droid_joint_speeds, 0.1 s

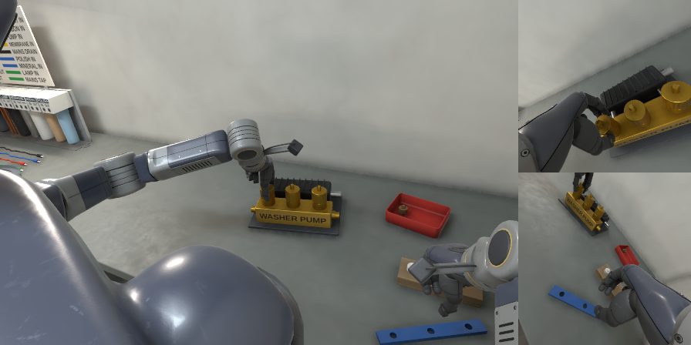R joints 83 60 -70 103 78 -80 -23, 447 -340 95, 0 0 -100, 84 54 0, 27, tips 15 26 124, 24 68 126, 6 68 125, -10 40 67, -21 39 60. L joints 18 73 -74 80 33 -96 79, 596 89 99, 1 -1 -100, -89 -45 0, 32, tips 15 -25 124, 24 -71 125, 6 -72 125, -10 -40 66, -21 -39 59. Torso joints 589. Base. Camera -1 -334 594, 69 51 -51, 54 -84 -11

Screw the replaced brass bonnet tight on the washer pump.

[0.00, 0.00, 0.00, 0.00, 0.00, 0.00, 0.00, 0.72, 0.000, 0.000, 0.000, 0.000, 0.000, 0.000, 0.000, 0.000, 0.000, 0.000, 0.000, 0.000, 0.000, 0.000, 0.000, -0.02, 0.00, -0.03, -0.01, -0.05, -0.02, 0.05, 0.85, 0.020, -0.104, -0.074, -0.004, 0.060, -0.024, 0.000, 0.060, -0.026, 0.000, 0.000, 0.000, 0.000, 0.000, 0.000, 0.000, 0.000, 0.000, 0.00]
